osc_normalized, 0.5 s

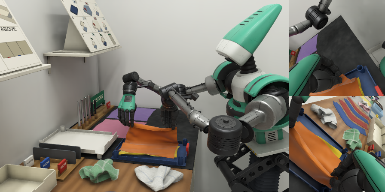R 578 -91 96, -1 -6 -100, 18 98 -6, 0, tips 17 36 124, 21 50 125, 4 45 125, -12 47 122, -27 49 109. L 394 -14 106, -2 -5 -100, 16 99 -5, 0, tips 17 -50 124, 21 -64 125, 4 -59 126, -13 -56 122, -27 -58 110. Base. Camera 582 1177 556, -5 -97 -25, -100 5 0

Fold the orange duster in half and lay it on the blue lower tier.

[0.048, 0.163, -0.029, -0.321, 0.084, -0.013, 1.00, 0.000, 0.000, 0.000, 0.000, 0.000, 0.000, 0.000, 0.000, 0.000, 0.000, 0.000, 0.000, 0.000, 0.000, 0.000, 0.062, 0.212, -0.025, -0.303, 0.091, -0.001, 1.00, 0.000, 0.000, 0.000, 0.000, 0.000, 0.000, 0.000, 0.000, 0.000, 0.000, 0.000, 0.000, 0.000, 0.000, 0.000, 0.000, 0.000, 0.000]
